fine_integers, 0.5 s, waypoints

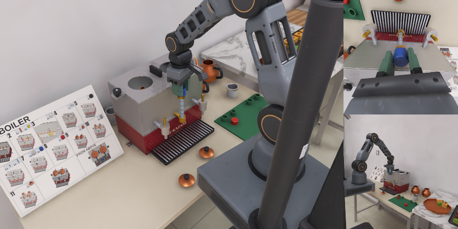R 469 45 993, 0 0 -100, -39 92 0, 33. Base. Camera -268 540 1604, 66 -40 -63, -55 -83 -5
46927,4473,99347,-6211,30795,-21,3282,0,0,0

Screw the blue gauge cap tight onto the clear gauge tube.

46939,4469,99250,-4772,31051,-25,4782,7,0,-3
